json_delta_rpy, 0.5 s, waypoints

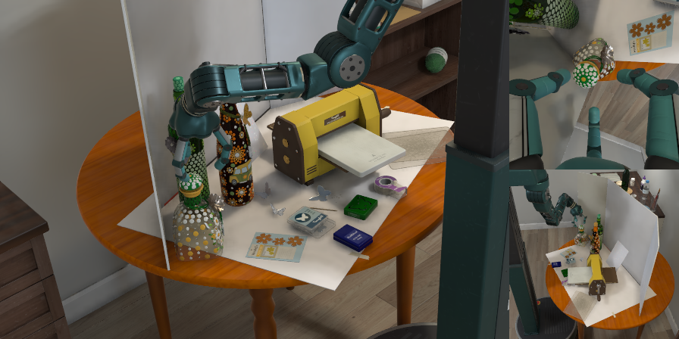R 334 406 226, 16 -3 -99, -97 17 -16, 72, tips 0 -45 153, 38 22 152, -38 22 152. Camera -858 1169 1074, 68 -52 -53, -64 -76 -8

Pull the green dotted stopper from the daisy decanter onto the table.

{"arm": {"position": {"x": 13.5, "y": 6.0, "z": -10.1}, "rotation": {"roll": 0.4, "pitch": 0.5, "yaw": 0.6}, "grip": 0.49, "thumb": {"thumb_x": 0.0, "thumb_y": 0.2, "thumb_z": 0.0}, "index": {"index_x": 0.3, "index_y": 0.4, "index_z": -0.4}, "middle": {"middle_x": -0.3, "middle_y": 0.4, "middle_z": -0.4}}}
